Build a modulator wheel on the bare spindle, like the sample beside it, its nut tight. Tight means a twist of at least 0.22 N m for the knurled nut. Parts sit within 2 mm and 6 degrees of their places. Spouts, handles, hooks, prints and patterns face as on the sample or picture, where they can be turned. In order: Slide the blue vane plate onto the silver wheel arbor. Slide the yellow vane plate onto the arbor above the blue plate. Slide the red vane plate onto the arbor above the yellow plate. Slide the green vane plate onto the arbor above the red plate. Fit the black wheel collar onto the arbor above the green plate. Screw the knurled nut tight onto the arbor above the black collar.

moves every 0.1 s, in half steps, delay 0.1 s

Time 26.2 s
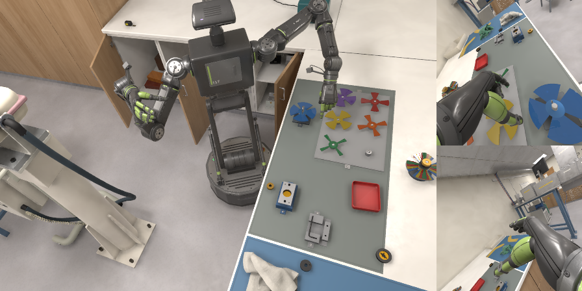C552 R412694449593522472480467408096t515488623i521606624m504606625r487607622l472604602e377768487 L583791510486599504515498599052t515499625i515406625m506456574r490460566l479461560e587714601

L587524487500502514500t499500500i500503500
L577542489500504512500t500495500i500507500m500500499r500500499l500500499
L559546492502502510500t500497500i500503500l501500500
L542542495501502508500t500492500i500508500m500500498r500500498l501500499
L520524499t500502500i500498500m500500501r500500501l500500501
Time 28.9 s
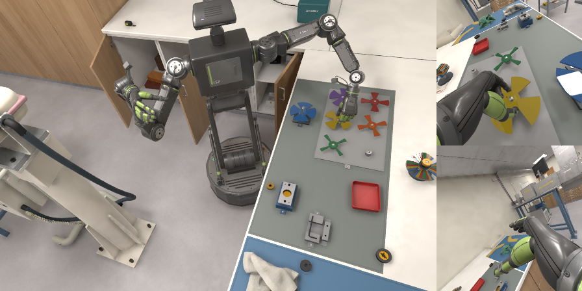C552 R412694449593522472480467408096t515488623i521606624m504606625r487607622l472604602e377768487 L605813509474596505516500599023t515481624i515429625m506456573r490460565l479461558e596727587

Lt501482496i502518495m500500497r500500497l501500497
Lm500500497r500500497
Lm500500497r500500497l501499498
Lm500500497r500500497l500500498
hold
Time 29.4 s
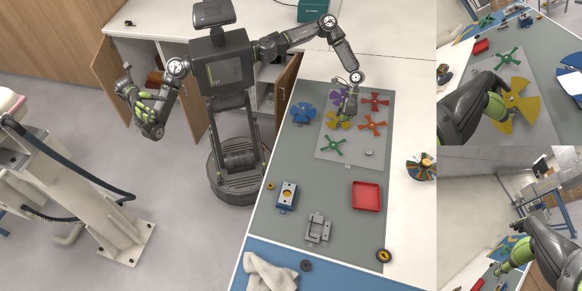C552 R412694449593522472480467408096t515488623i521606624m504606625r487607622l472604602e377768487 L605813509474596505516500599022t515480624i515429625m506456568r490460560l479460554e596727587

L498488502m500500497r500499497l500500498
L498476502
L498460502m500500497l500499499
L498450502
L498464500m500499498r499499499l500499499
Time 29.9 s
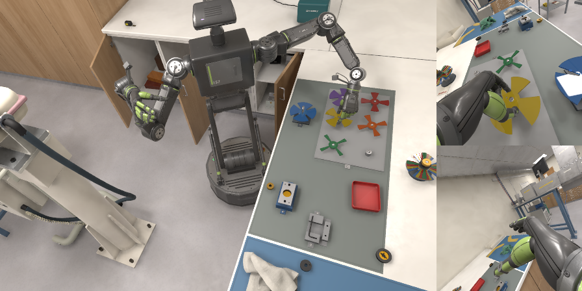C552 R412694449593522472480467408096t515488623i521606624m504606625r487607622l472604602e377768487 L605807509474596505516500599022t515480624i515429625m506456564r490459557l479460552e595726589

L498486500
hold
Lr500498499l500499500
hold
hold
hold
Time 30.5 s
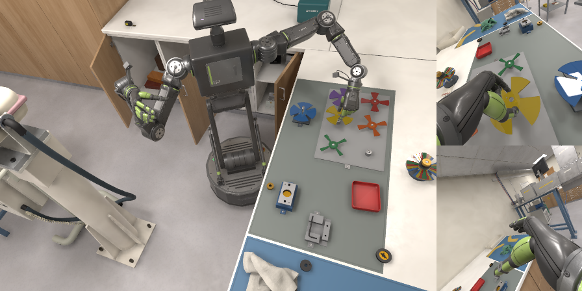C552 R412694449593522472480467408096t515488623i521606624m504606625r487607622l472604602e377768487 L605804509474596505516500599023t515480624i515429625m506455563r490457556l478458551e595725590

L496498501
hold
L498498500
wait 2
L479482508500514500500
L462466515500530500500
L456460518500536500500
L454462516500534500500
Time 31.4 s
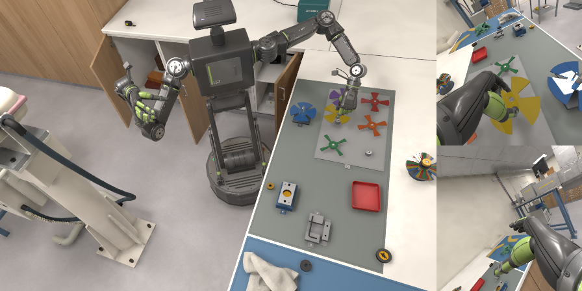C552 R412694449593522472480467408096t515488623i521606624m504606625r487607622l472604602e377768487 L601801510475596507527500596023t515480624i515429625m506455563r490457556l478458551e594724591

L450468517500534500500
L449474519500536500500
L447482519500536500500e499508504
L445490522500534502500e499508504
L445494522500534502500
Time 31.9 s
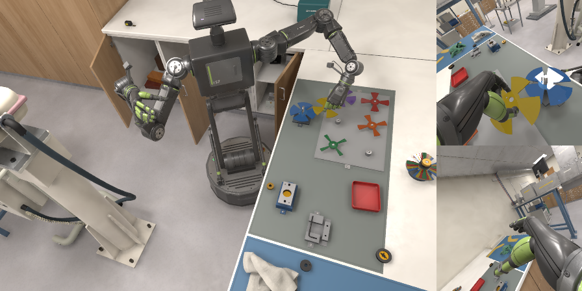C552 R412694449593522472480467408096t515488623i521606624m504606625r487607622l472604602e377768487 L586793516479597516560500580023t515480624i515429625m506455563r490457556l478458551e593724594

L443498522500534500500
L443500520500534500500
L443500520500536502500
L443500520500536502500
L447502519500532500500t500482496
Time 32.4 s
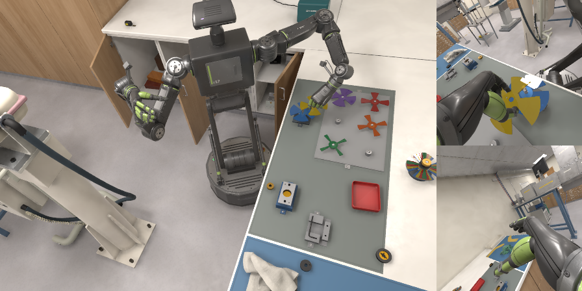C552 R412694449593522472480467408096t515488623i521606624m504606625r487607622l472604602e377768487 L573793521484596521581500558023t515480624i515429625m506455563r490457556l478458551e594724593

L454504518502526500500
L464506514502518500500
L479510508500508500500
L492512503
hold
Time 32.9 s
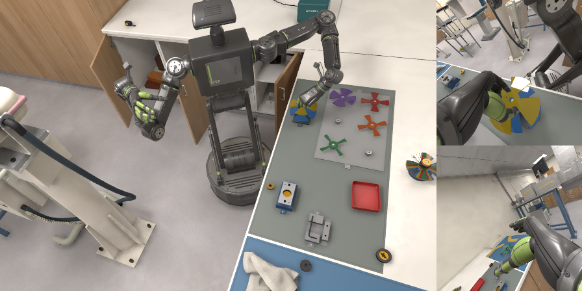C552 R412694449593522472480467408096t515488623i521606624m504606625r487607622l472604602e377768487 L562795525490596525592500540023t514480624i515429625m506455563r490457556l478458551e595724590

hold
hold
L500500502498498500500
L502502502498496502500
L502502502
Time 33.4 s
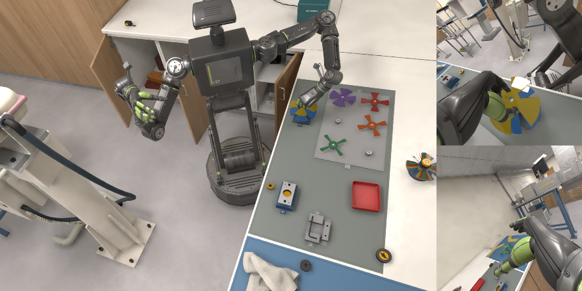C552 R412694449593522472480467408096t515488623i521606624m504606625r487607622l472604602e377768487 L562797526489596524591501541023t514480624i515429625m506455563r490457556l478458551e595724590

L500504502
L498508502
L498510502
L500506500
L500502500
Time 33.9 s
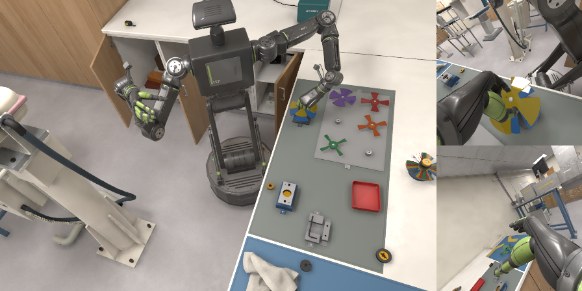C552 R412694449593522472480467408096t515488623i521606624m504606625r487607622l472604602e377768487 L563799526488596524591501541023t514480624i515429625m506455563r490457556l478458551e595724590

hold
hold
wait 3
L500498502
hold
Lt503483497
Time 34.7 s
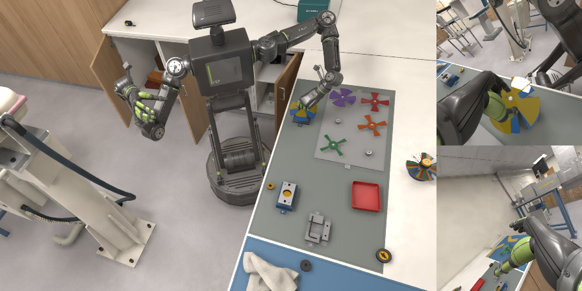C552 R412694449593522472480467408096t515488623i521606624m504606625r487607622l472604602e377768487 L563799526488596524591501541023t514480624i515429625m506455563r490457556l478458551e595724589

hold
hold
L500504502
L498512502500498498500
L498516502
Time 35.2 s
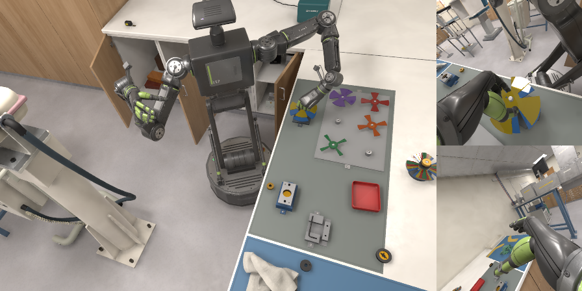C552 R412694449593522472480467408096t515488623i521606624m504606625r487607622l472604602e377768487 L563801526488596524591501542023t515480624i515429625m506455563r490457556l478458551e595724589

L500516502
L500518502t500482497
L500516502
L500512502
L500506502
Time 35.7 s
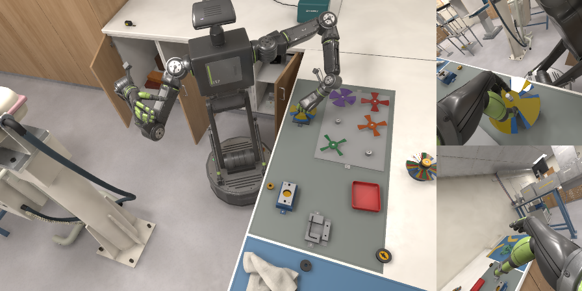C552 R412694449593522472480467408096t515488623i521606624m504606625r487607622l472604602e377768487 L563805526488596524591501542023t514480624i515429625m506455563r490457556l478458551e596724587

L500502502500500500500
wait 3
Lt501491498i501510498
Lt500501500i500501500
Lt500502500i500498500
Lt500504500i500496500
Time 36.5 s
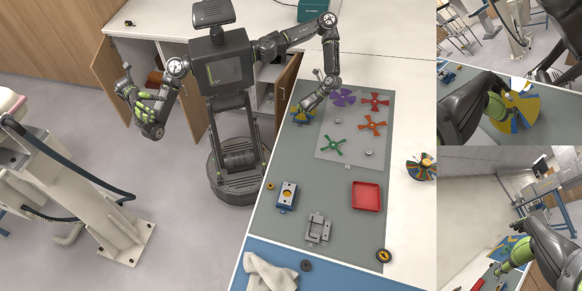C552 R412694449593522472480467408096t515488623i521606624m504606625r487607622l472604602e377768487 L563805526488596524591501542024t514481624i514428625m506455563r490457556l478458551e596724587

Lt500510500i500490500m500501503r500501502l500501501
Lt501518500i501481500m500501507r500502505l501502505
Lt501518499i500486500m500501508r500501504l500501503
Lt501511499i500494500m500500506r500502506l501502503
Lt501500500m500500505r500501505l501502503
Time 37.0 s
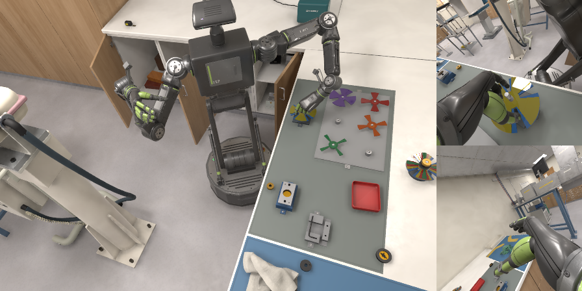C552 R412694449593522472480467408096t515488623i521606624m504606625r487607622l472604602e377768487 L563806526488596524591501542048t514497624i515410625m506457569r490458560l478460555e596724587

Lt500496501
L498488500r500500502
L498468500t500497500r500500502l500500501
L498444500
L498424502l500499501e487500529
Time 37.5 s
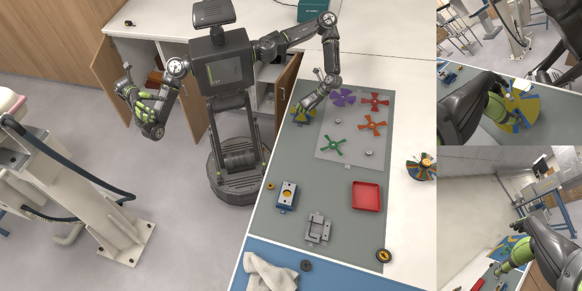C552 R412694449593522472480467408096t515488623i521606624m504606625r487607622l472604602e377768487 L563803526488596524591501542047t515496625i515411626m506457574r490460565l479462558e596724588

L500434502e490502522
L498468502l500499501e495504509
hold
hold
hold
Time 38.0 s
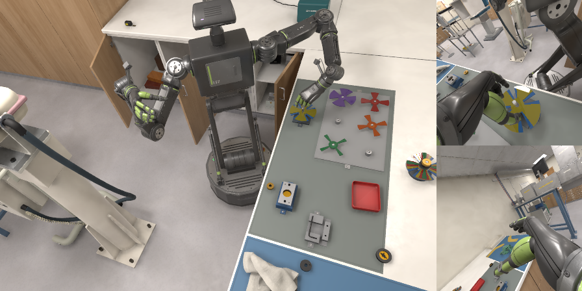C552 R412694449593522472480467408096t515488623i521606624m504606625r487607622l472604602e376768487 L563791526488596524591501542046t515495624i515411626m506457574r490459566l478461559e594724593

hold
L498498502e499522506
Le498536511
Re500500500 Le497538507
Le495540505
